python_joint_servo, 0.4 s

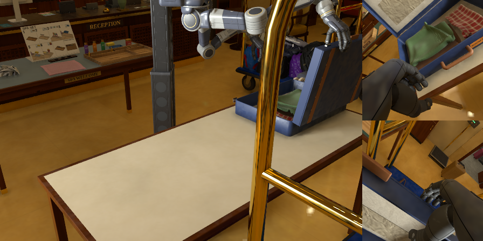R joints 22 94 -69 42 47 -88 57, 710 -289 444, -2 2 -100, 74 -67 -3, 64, tips 15 8 124, 21 86 126, 4 86 125, -12 87 121, -27 89 109. L joints 69 22 -42 102 49 -97 -53, 422 308 212, 0 0 -100, -75 67 0, 22, tips 15 -28 125, 21 -65 126, 4 -65 126, -12 -66 122, -28 -68 109. Torso joints 729. Base. Camera 238 -1960 866, -12 89 -43, 99 12 -2
right.servo_j([0.383, 1.646, -1.212, 0.730, 0.819, -1.534, 0.994])
right.gripper.move(0.064)
right.move_thumb(0.015, 0.008, 0.124)
right.move_index(0.021, 0.086, 0.126)
right.move_middle(0.004, 0.086, 0.125)
right.move_ring(-0.012, 0.087, 0.121)
right.move_little(-0.027, 0.089, 0.109)
left.servo_j([1.205, 0.380, -0.732, 1.776, 0.858, -1.698, -0.927])
left.gripper.move(0.022)
left.move_thumb(0.015, -0.028, 0.125)
left.move_index(0.021, -0.065, 0.126)
left.move_middle(0.004, -0.065, 0.126)
left.move_ring(-0.012, -0.066, 0.122)
left.move_little(-0.028, -0.068, 0.109)
torso.move(0.729)
base.move(0.000, 0.000, 0.000)

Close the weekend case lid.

right.servo_j([0.382, 1.628, -1.214, 0.735, 0.813, -1.530, 1.000])
right.move_thumb(0.015, 0.007, 0.124)
right.move_index(0.021, 0.086, 0.125)
right.move_middle(0.004, 0.087, 0.126)
right.move_ring(-0.013, 0.087, 0.121)
left.move_middle(0.004, -0.066, 0.126)
